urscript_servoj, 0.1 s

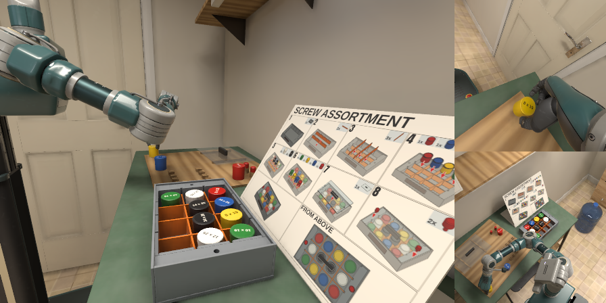R joints 62 21 -74 102 88 -72 -40, 391 121 942, -1 -2 -100, -40 92 -1, 34, tips 15 13 124, 15 81 125, 7 43 74, -10 40 66, -22 39 59. Torso joints 741. Base. Camera 284 -881 1162, 42 88 -25, 91 -42 3
servoj([1.0781, 0.3597, -1.2947, 1.7831, 1.5337, -1.2490, -0.6898])
rq_move(165)
set_thumb([0.015, 0.013, 0.124])
set_index([0.015, 0.081, 0.125])
set_middle([0.007, 0.043, 0.074])
set_ring([-0.010, 0.040, 0.066])
set_little([-0.022, 0.039, 0.059])
set_torso([0.741])
set_base([0.000, 0.000, 0.0000])

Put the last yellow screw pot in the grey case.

servoj([1.0735, 0.3599, -1.2973, 1.7790, 1.5306, -1.2459, -0.6959])
rq_move(163)
set_thumb([0.015, 0.012, 0.124])
set_little([-0.021, 0.039, 0.059])
set_base([0.000, 0.000, -0.0003])
